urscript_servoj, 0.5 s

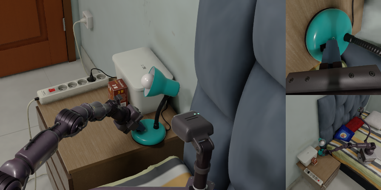R joints 8 88 7 37 -63 33 -7, 646 -137 10, 48 -47 -74, 53 -52 67, 0. Camera -603 -583 1260, 73 26 -64, 34 -94 2
servoj([0.1309, 1.5440, 0.1194, 0.6450, -1.0959, 0.5832, -0.1255])
rq_move(255)

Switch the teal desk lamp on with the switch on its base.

servoj([0.1264, 1.4960, 0.1075, 0.7109, -1.0977, 0.5737, -0.1011])
